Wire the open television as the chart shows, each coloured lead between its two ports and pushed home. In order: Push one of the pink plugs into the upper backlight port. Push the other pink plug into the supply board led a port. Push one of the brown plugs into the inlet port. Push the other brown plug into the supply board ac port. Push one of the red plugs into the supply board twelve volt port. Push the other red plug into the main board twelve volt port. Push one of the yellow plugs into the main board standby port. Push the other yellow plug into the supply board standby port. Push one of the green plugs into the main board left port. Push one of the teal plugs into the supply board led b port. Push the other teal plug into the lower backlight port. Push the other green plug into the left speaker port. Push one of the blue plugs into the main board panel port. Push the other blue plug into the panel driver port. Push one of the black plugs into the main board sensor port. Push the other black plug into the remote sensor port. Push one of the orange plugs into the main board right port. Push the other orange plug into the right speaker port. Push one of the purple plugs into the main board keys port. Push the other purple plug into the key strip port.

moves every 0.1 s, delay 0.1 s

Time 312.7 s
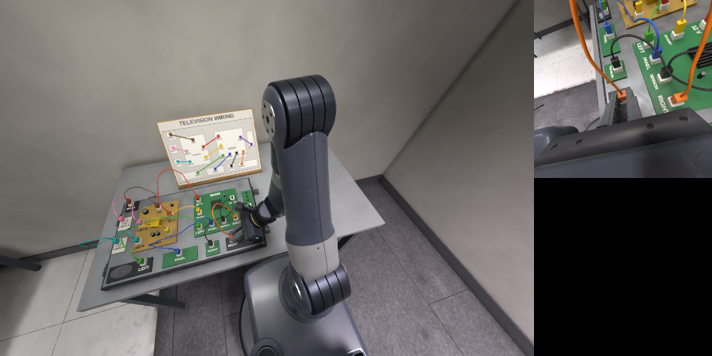C551 R468662313430568481474500597015e513538315 E485551

R499506500
R500501500
R501500500
hold
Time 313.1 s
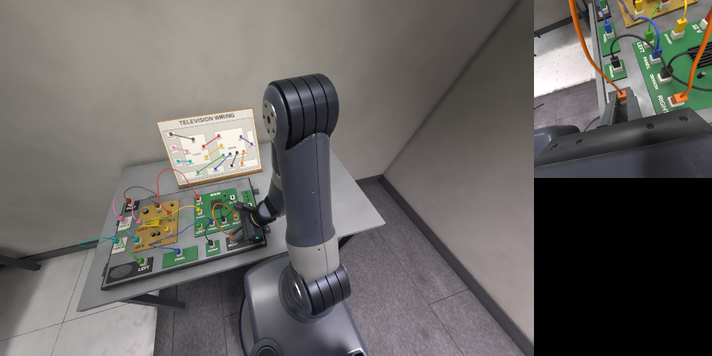C551 R469661313431570482474500597014e514537314 E485551

hold
hold
R501500500500500499512
hold
hold
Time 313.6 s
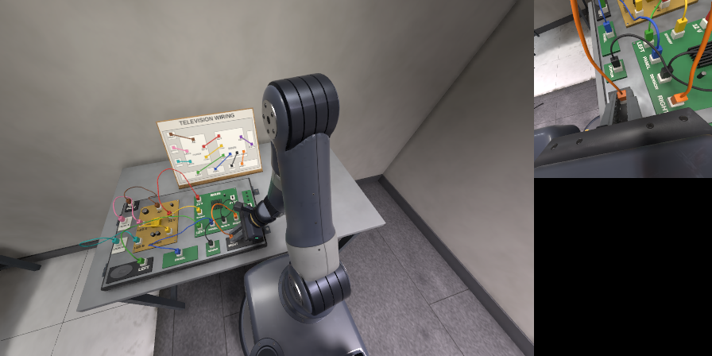C551 R469661312431570482474500597014e513536313 E485551

hold
R501498501500501500500
R508489502501502501500
R516478504502503501505
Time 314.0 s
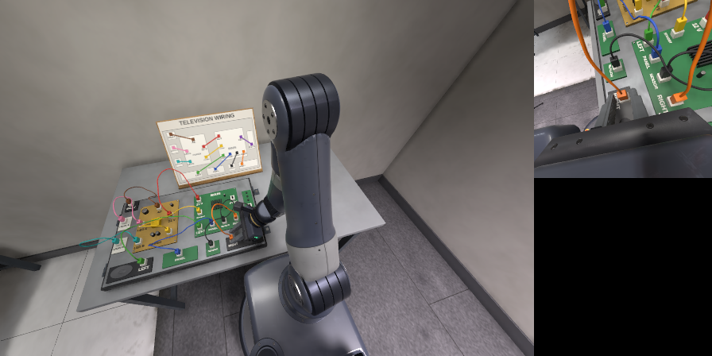C551 R469661313432571482475500597026e514536312 E485551

R520467506505508502500
R520460508508514504500
R518456508507518505500
R514456509504520506500
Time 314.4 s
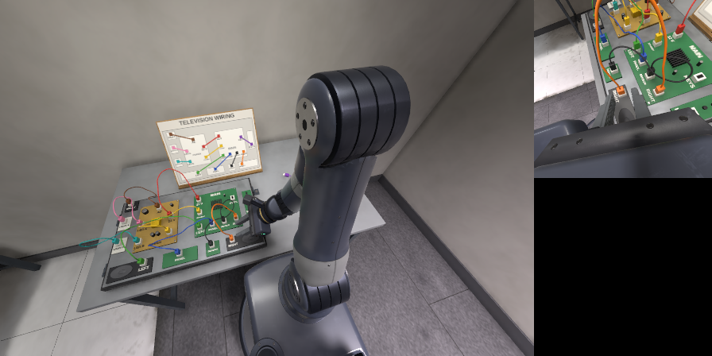C551 R477648315428569497488492599031e525527292 E485551

R511454511501522508500
R510452513498524510500
R512454517495525511500
R516460522492525512500
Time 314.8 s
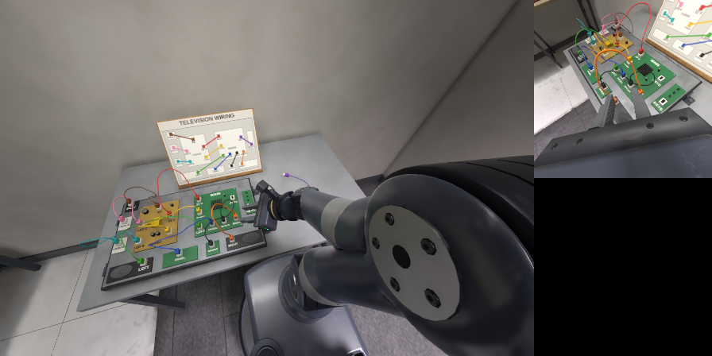C551 R482627320424560523522490597031e532526255 E485551

R519470527488524511500
R521479530484523511500
R521487531482521511500
R522492531481519511500
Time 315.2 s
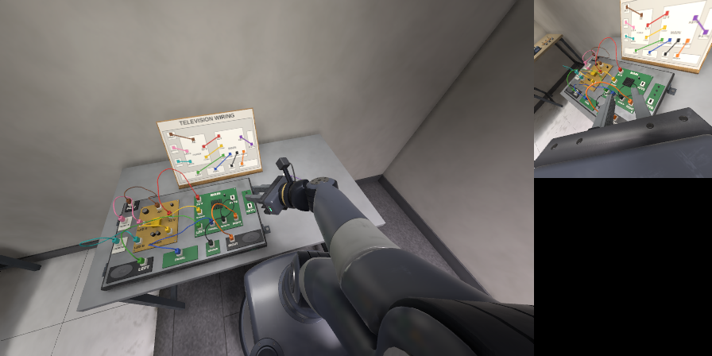C551 R490613331426554541555513582031e528529242 E485551

R522497530479518511500
R522499529479518511500
R521499529479517512500
R522500530479517512500
